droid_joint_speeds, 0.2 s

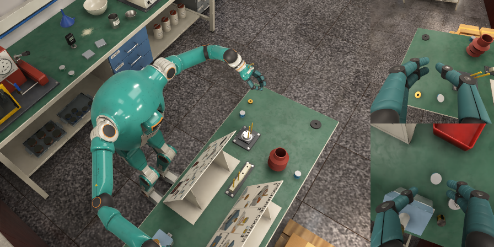R joints 72 69 -30 57 -103 90 -117, 606 -501 88, 17 9 -98, 44 -90 0, 57, tips 0 -38 146, 12 37 147, -12 37 147. L joints 27 73 25 121 -124 85 -56, 524 455 244, 75 12 -65, 14 -99 -2, 12, tips 0 15 145, 12 -14 146, -12 -14 147. Torso joints 424. Base. Camera 913 -625 1531, -38 43 -82, 82 57 -8

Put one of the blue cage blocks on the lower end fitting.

[0.06, -0.23, -0.11, -0.44, -0.10, -0.22, -0.28, 0.59, 0.000, 0.027, -0.006, 0.000, -0.022, -0.005, 0.000, -0.022, -0.005, 0.00, 0.00, -0.01, 0.00, 0.00, 0.00, 0.00, 0.91, 0.000, 0.000, 0.000, 0.000, 0.000, 0.000, 0.000, 0.000, 0.000, 0.000, 0.000, 0.000, 0.00]
